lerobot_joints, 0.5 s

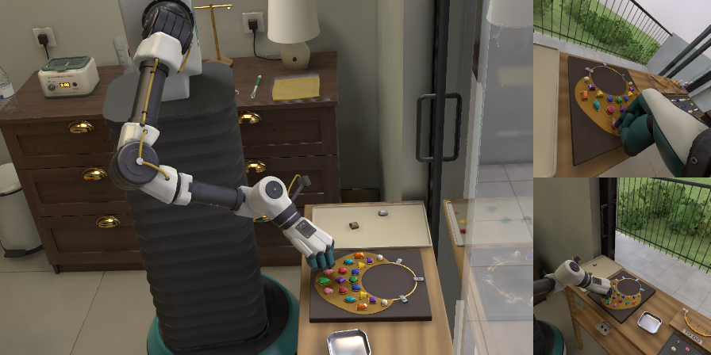R joints -35 46 101 -11 -43 93, 301 -510 40, 18 -3 -98, 65 -75 14, 0, tips 21 44 80, 18 43 123, 6 43 74, -10 40 67, -22 39 60. Torso joints 444. Base. Camera 147 -1714 1086, 3 84 -54, 99 -10 -10
{"j1.pos": -35.0, "j2.pos": 46.4, "j3.pos": 100.5, "j4.pos": -10.8, "j5.pos": -43.3, "j6.pos": 93.1, "grip.pos": 0, "thumb_x.pos": 20.7, "thumb_y.pos": 43.8, "thumb_z.pos": 80.3, "index_x.pos": 18.1, "index_y.pos": 42.8, "index_z.pos": 122.7, "middle_x.pos": 6.4, "middle_y.pos": 43.2, "middle_z.pos": 74.2, "ring_x.pos": -10.1, "ring_y.pos": 40.0, "ring_z.pos": 66.6, "little_x.pos": -22.2, "little_y.pos": 39.0, "little_z.pos": 59.8, "t1.pos": 443.6, "forward.pos": 0.0, "left.pos": 0.0, "turn_left.pos": 0.0}

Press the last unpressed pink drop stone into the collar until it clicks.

{"j1.pos": -29.7, "j2.pos": 44.7, "j3.pos": 100.3, "j4.pos": -7.6, "j5.pos": -46.7, "j6.pos": 87.2, "grip.pos": 0, "thumb_x.pos": 20.7, "thumb_y.pos": 44.1, "thumb_z.pos": 80.5, "index_x.pos": 16.6, "index_y.pos": 50.4, "index_z.pos": 125.6, "middle_x.pos": 6.3, "middle_y.pos": 43.2, "middle_z.pos": 74.1, "ring_x.pos": -10.1, "ring_y.pos": 40.0, "ring_z.pos": 66.5, "little_x.pos": -22.1, "little_y.pos": 39.0, "little_z.pos": 59.7, "t1.pos": 443.4, "forward.pos": -0.1, "left.pos": -0.1, "turn_left.pos": 0.0}
